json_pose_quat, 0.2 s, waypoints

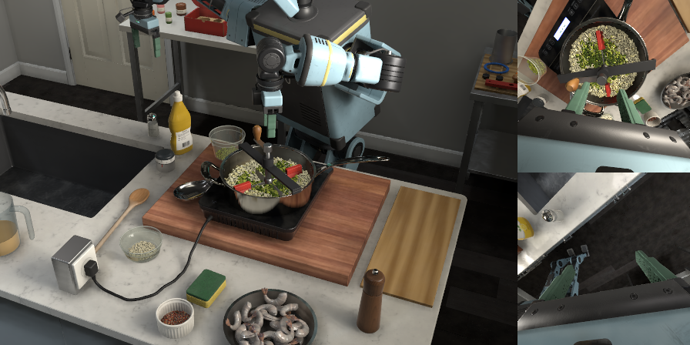R 339 -486 250, 0 0 -100, 0 -100 0, 110. L 497 280 309, -1 -2 -100, 60 80 -2, 50. Base. Camera 1527 1280 1152, -58 -59 -57, -71 70 0
{"right": {"position": [0.339, -0.486, 0.250], "rotation": [0.000, 1.000, -0.001, 0.001], "gripper": 0.110}, "left": {"position": [0.497, 0.280, 0.309], "rotation": [0.001, -0.319, -0.948, 0.009], "gripper": 0.050}, "base": [0.000, 0.000, 0.000]}

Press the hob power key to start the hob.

{"right": {"position": [0.339, -0.486, 0.249]}, "left": {"position": [0.497, 0.280, 0.316], "rotation": [0.002, -0.319, -0.948, 0.009]}}
